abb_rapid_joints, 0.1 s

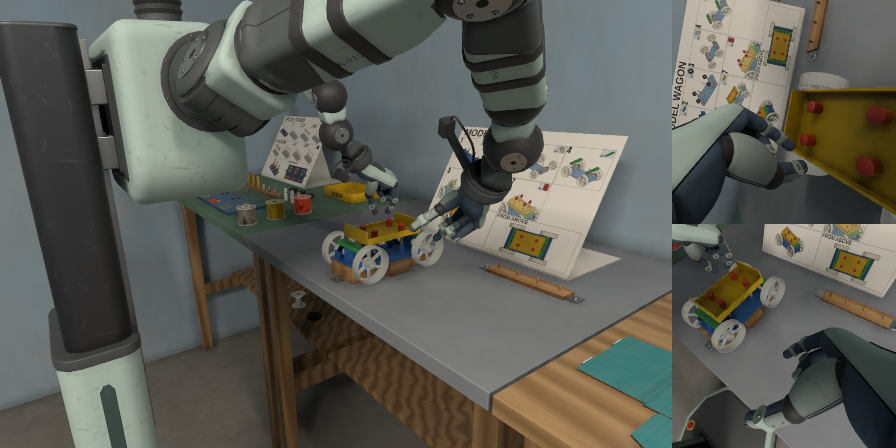R joints 146 70 13 120 29 -28 -34, 362 -233 156, -50 59 -63, 86 26 -44, 48, tips 12 -2 105, 13 81 105, 5 37 63, -9 34 56. L joints 113 7 55 114 56 30 -20, 477 30 118, 13 25 -96, -88 47 0, 6, tips 13 -26 104, 13 -53 105, 5 -37 62, -8 -34 55. Torso joints 758. Base. Camera -120 -728 374, 51 81 -28, 84 -54 -4
T_ROB_R: MoveAbsJ [146.0,69.5,12.7,119.6,28.6,-28.0,-33.5], vmax, fine, tool0;
T_ROB_R: g_MoveTo 48.2;
T_ROB_R: Set_thumb [12.5,-2.1,104.6];
T_ROB_R: Set_index [12.5,80.7,105.3];
T_ROB_R: Set_middle [5.2,36.7,62.6];
T_ROB_R: Set_ring [-8.5,33.6,55.8];
T_ROB_L: MoveAbsJ [113.5,6.9,55.0,113.8,55.9,30.2,-19.7], vmax, fine, tool0;
T_ROB_L: g_MoveTo 6.5;
T_ROB_L: Set_thumb [12.7,-25.5,104.5];
T_ROB_L: Set_index [13.0,-52.6,105.2];
T_ROB_L: Set_middle [5.4,-36.6,62.4];
T_ROB_L: Set_ring [-8.2,-33.9,55.3];
Set_torso [757.9];
Set_base [0.0,0.0,0.0];

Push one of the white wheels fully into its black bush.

T_ROB_R: MoveAbsJ [146.0,69.4,12.8,119.7,28.5,-27.9,-33.3], vmax, fine, tool0;
T_ROB_R: g_MoveTo 47.8;
T_ROB_R: Set_thumb [12.5,-2.0,104.6];
T_ROB_R: Set_index [12.6,80.9,105.3];
T_ROB_R: Set_middle [5.2,36.8,62.9];
T_ROB_R: Set_ring [-8.5,33.7,56.1];
T_ROB_L: MoveAbsJ [112.8,1.7,54.2,110.9,57.8,32.2,-19.5], vmax, fine, tool0;
T_ROB_L: g_MoveTo 6.6;
T_ROB_L: Set_thumb [12.7,-25.6,104.5];
T_ROB_L: Set_index [12.8,-53.3,105.4];
T_ROB_L: Set_middle [5.3,-36.6,62.5];
T_ROB_L: Set_ring [-8.2,-34.3,55.2];
Set_base [0.0,0.1,0.0];
